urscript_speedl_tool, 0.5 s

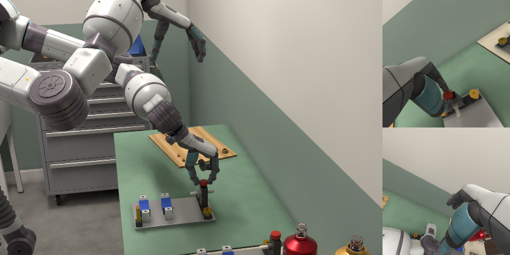R -51 370 1521, 0 100 0, 100 0 3, 119, tips 21 -14 152, 30 130 154, 6 130 155. L 28 775 1480, 1 100 0, -98 1 -18, 10, tips 21 -36 153, 24 -79 155, 9 -55 88. Camera 892, -1 37 93, 100 2 0

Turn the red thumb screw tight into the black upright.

speedl(in_tool([0.000, 0.000, 0.000, 0.00, 0.00, 0.00]), a=5) # right
rq_move(0) # right
set_thumb([0.000, 0.000, 0.000]) # right
set_index([0.000, 0.000, 0.000]) # right
set_middle([0.000, 0.000, 0.000]) # right
speedl(in_tool([0.000, 0.000, 0.000, 0.00, 0.00, 0.00]), a=5) # left
rq_move(255) # left
set_thumb([-0.009, -0.017, -0.004]) # left
set_index([0.010, 0.018, -0.005]) # left
set_middle([0.000, 0.000, 0.000]) # left
